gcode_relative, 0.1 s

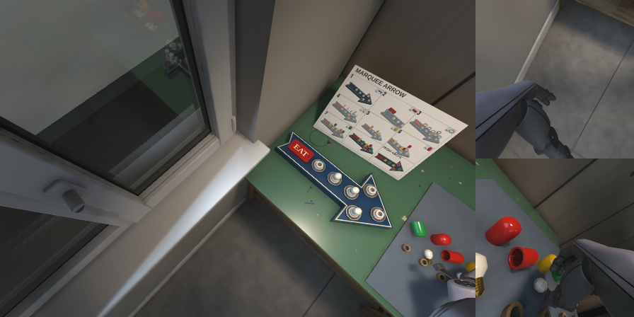R -96 -750 863, -27 -34 -90, 19 -94 29, 36, tips 15 21 124, 23 72 126, 5 73 125, -11 40 66, -27 37 59. L -168 256 660, -79 -9 -61, -61 -3 79, 96, tips 15 12 123, 26 -105 124, 5 -106 125, -16 -106 122, -40 -102 103. Base. Camera 214 -15 1733, 35 -10 -93, -27 -96 0

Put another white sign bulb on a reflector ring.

T1 G91 G1 X-0.5 Y-3.2 Z-8.4 A-0.5 B0.2 C0.6 S36.1
